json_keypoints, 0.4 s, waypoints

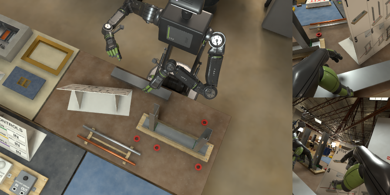R 331 -303 200, 45 67 -58, 59 27 76, 35, tips 15 12 125, 15 81 126, 6 44 74, -10 40 66, -22 39 59. L 374 -82 107, -3 -53 -85, -100 -6 8, 87, tips 15 5 125, 24 -98 125, 6 -97 126, -10 -40 66, -21 -39 59. Base. Camera 1039 239 1710, -33 -16 -93, -44 90 0
{"right": {"points": [276.5, -383.8, 269.9, 314.8, -310.4, 178.7, 347.2, -295.6, 220.9], "thumb": [15.1, 12.4, 124.7], "index": [14.8, 81.4, 125.5], "middle": [6.3, 43.8, 74.2], "ring": [-9.8, 40.4, 65.9], "little": [-21.6, 39.4, 59.2]}, "left": {"points": [378.4, -18.6, 208.8, 321.0, -84.9, 110.9, 427.5, -78.4, 102.6], "thumb": [15.1, 4.5, 124.7], "index": [23.9, -97.6, 125.5], "middle": [6.5, -97.4, 125.7], "ring": [-9.9, -40.3, 65.9], "little": [-21.2, -39.1, 59.1]}, "base": [0.0, 0.0, 0.000]}

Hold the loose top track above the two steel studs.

{"right": {"points": [276.6, -383.5, 269.9, 315.0, -310.2, 178.8, 347.2, -295.5, 220.7], "thumb": [15.1, 11.8, 124.7], "index": [14.8, 81.2, 125.5], "middle": [6.3, 43.6, 73.9], "ring": [-9.8, 39.7, 65.2], "little": [-21.4, 39.4, 59.2]}, "left": {"points": [365.2, -66.7, 183.8, 312.8, -126.2, 79.1, 419.7, -123.9, 78.8], "thumb": [15.2, 4.5, 124.7], "middle": [6.4, -97.6, 125.7], "ring": [-10.0, -40.6, 65.4], "little": [-20.9, -39.1, 59.1]}, "base": [-0.1, 0.0, 0.000]}
